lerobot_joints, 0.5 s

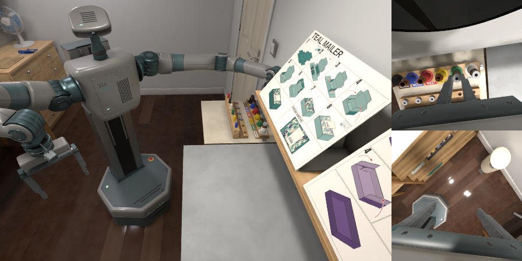R joints -25 120 31 127 -66 76 -131, 436 -372 235, 0 0 -100, 0 -100 0, 128. L joints 75 65 -66 71 81 -98 52, 611 629 102, 0 0 -100, 75 -66 0, 24. Torso joints 648. Base. Camera 1061 -334 856, -55 51 -66, 68 73 0
{"right_j1.pos": -24.5, "right_j2.pos": 120.3, "right_j3.pos": 31.2, "right_j4.pos": 127.0, "right_j5.pos": -65.9, "right_j6.pos": 76.3, "right_j7.pos": -131.4, "right_grip.pos": 100, "left_j1.pos": 75.1, "left_j2.pos": 65.4, "left_j3.pos": -66.1, "left_j4.pos": 70.8, "left_j5.pos": 80.7, "left_j6.pos": -97.6, "left_j7.pos": 51.9, "left_grip.pos": 19, "t1.pos": 648.0, "forward.pos": 0.0, "left.pos": 0.0, "turn_left.pos": 0.0}

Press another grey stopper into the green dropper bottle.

{"right_j1.pos": -25.0, "right_j2.pos": 120.8, "right_j3.pos": 31.3, "right_j4.pos": 126.6, "right_j5.pos": -65.7, "right_j6.pos": 76.0, "right_j7.pos": -131.5, "right_grip.pos": 100, "left_j1.pos": 72.2, "left_j2.pos": 65.0, "left_j3.pos": -66.2, "left_j4.pos": 69.9, "left_j5.pos": 80.5, "left_j6.pos": -94.4, "left_j7.pos": 51.4, "left_grip.pos": 0, "t1.pos": 647.6, "forward.pos": -0.1, "left.pos": 0.1, "turn_left.pos": 0.0}
